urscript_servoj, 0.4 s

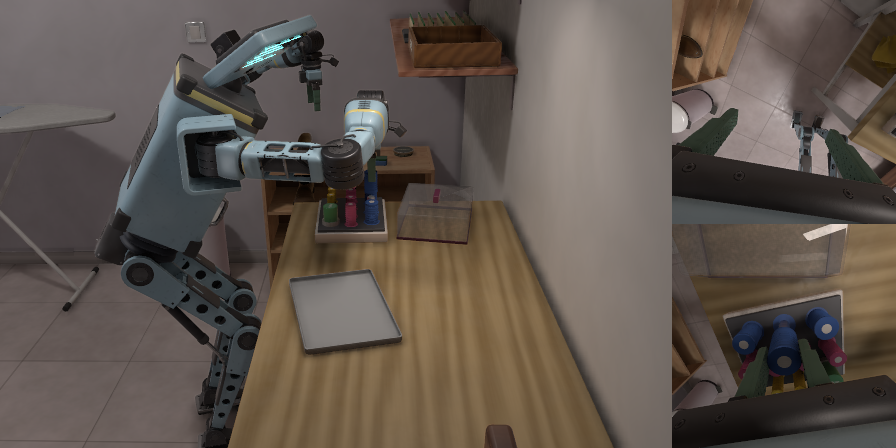R joints 121 37 -77 104 93 -102 81, 502 -163 158, 0 0 -100, -23 -97 0, 36. L joints 137 66 -79 113 -74 110 -130, 437 345 244, 1 0 -100, 0 -100 0, 110. Torso joints 340. Base. Camera 37 -1865 828, 19 89 -42, 98 -22 -3
servoj([2.1173, 0.6464, -1.3419, 1.8191, 1.6217, -1.7856, 1.4072]) # right
rq_move(171) # right
servoj([2.3872, 1.1604, -1.3815, 1.9699, -1.2969, 1.9118, -2.2742]) # left
rq_move(0) # left
set_torso([0.340])
set_base([0.000, 0.000, 0.0000])

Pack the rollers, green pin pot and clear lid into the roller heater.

servoj([2.0709, 0.6506, -1.3613, 1.8294, 1.5755, -1.7493, 1.4045]) # right
rq_move(193) # right
set_base([0.000, 0.000, -0.0001])
